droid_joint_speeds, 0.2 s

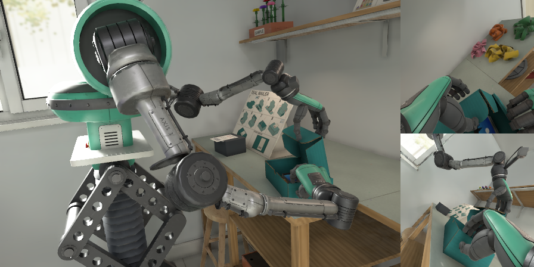R joints 14 29 -12 65 125 -77 -109, 453 -173 61, 24 75 -61, 15 60 79, 20, tips 15 29 124, 21 64 125, 4 65 125, -13 65 122, -27 67 110. L joints 55 -5 -55 75 15 -81 42, 541 -125 189, 0 0 -100, -97 24 0, 55, tips 14 -11 124, 21 -80 125, 4 -81 125, -12 -80 122, -27 -82 110. Torso joints 325. Base. Camera -34 -827 422, 30 93 -23, 94 -33 -9

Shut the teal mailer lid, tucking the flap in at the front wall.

[0.00, 0.00, 0.00, 0.00, 0.00, 0.00, 0.00, 0.94, 0.000, 0.000, 0.000, 0.000, 0.000, 0.000, 0.000, -0.005, -0.002, 0.000, 0.000, 0.000, 0.000, 0.000, 0.000, 0.52, -0.14, -0.22, -0.71, 0.88, -0.17, -0.05, 0.82, 0.005, -0.115, -0.020, 0.000, 0.065, -0.008, 0.000, 0.042, -0.005, 0.000, 0.013, 0.000, 0.000, 0.014, 0.000, 0.000, 0.000, 0.000, 0.00]
